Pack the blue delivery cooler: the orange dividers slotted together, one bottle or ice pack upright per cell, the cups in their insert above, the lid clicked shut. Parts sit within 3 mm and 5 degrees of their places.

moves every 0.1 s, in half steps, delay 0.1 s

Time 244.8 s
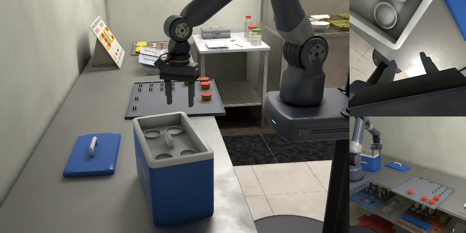C523 R502613529500600500411500546061e565500546

R521518605500530500500
R522518609500530500500
R522518609502530500500
R522518607502530500500
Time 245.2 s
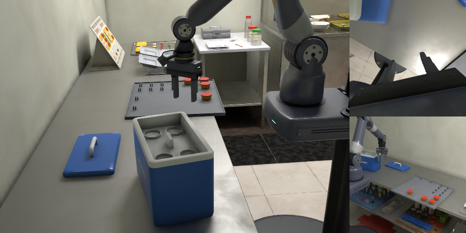C523 R507617552500600500424500565061e567498555

R522518605500530500500
R521518605500530500500
R522518607502530498500
R520518607502530498500
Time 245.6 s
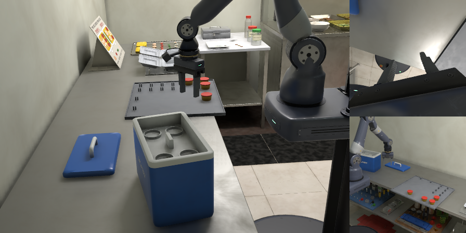C523 R511621575500600500440500580061e567499565

R522518609502530500500
R522518607502530500500
R521518605502530500500
R520518607500530500500
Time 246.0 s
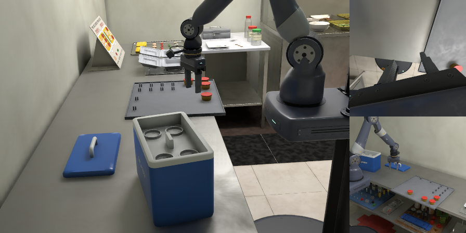C523 R516625598500600500460500592061e565501575

R522518607500530500500
R520518607502530500500
R521518605502528500500
R522518605502528500500
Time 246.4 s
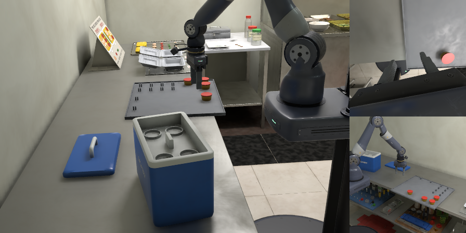C523 R520629621500600500482500598061e564506588

R522518605500530500500
R521520605500530498500
R520520607502530498500
R521518605502530500500
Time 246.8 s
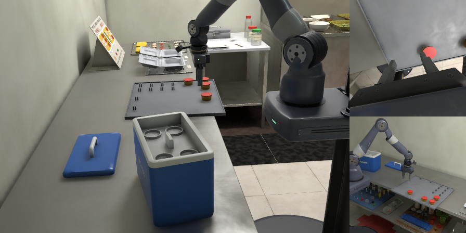C523 R525633644500600500504500600061e564513602

R523516603502530500500
R522518605502530500500
R521518603500530500500
R521518603500530500500
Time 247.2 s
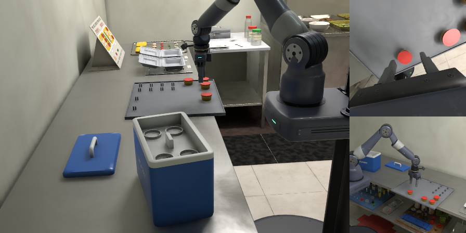C523 R529637666500600500526500596061e566522615

R521518603502532500500
R520520596502536500500
R520522590502538500500
R515520573502536500500
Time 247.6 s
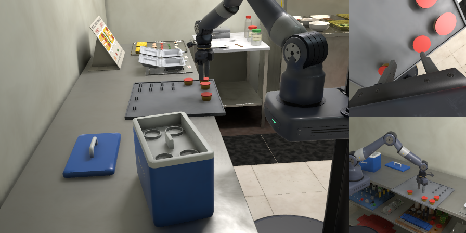C523 R534642687500600500550500586061e567535626

R513518554502536500500
R506514530502530500500
R503510513500522500500
hold
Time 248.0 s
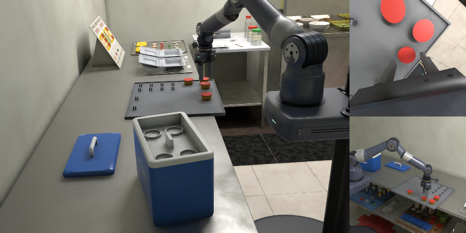C523 R535645696500600500568500573061e568543631

R500500500
hold
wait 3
R501498494
R500498492
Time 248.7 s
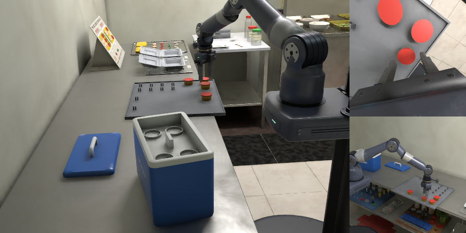C523 R535646696500600500569500572061e568543631

hold
hold
hold
R501520496
R501540494
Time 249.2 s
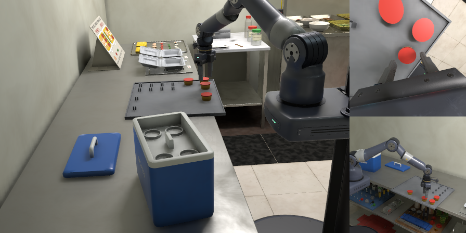C523 R535646695500600500569500572061e568543631

R501546494
R501536496
R500520498
hold
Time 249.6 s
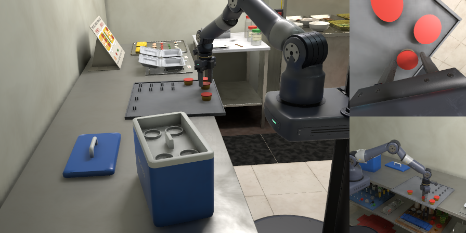C523 R535655694500600500569500572061e567548633

hold
hold
R500498498500500500497
hold
R500498498500500500497
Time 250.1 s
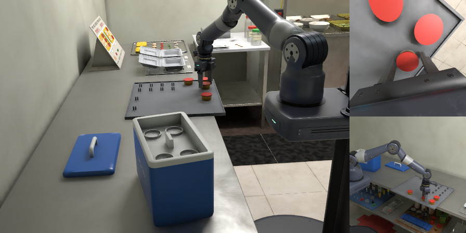C523 R535655694500600500569500572058e567548633

hold
R500498498502500500497
hold
R500498498500500500497
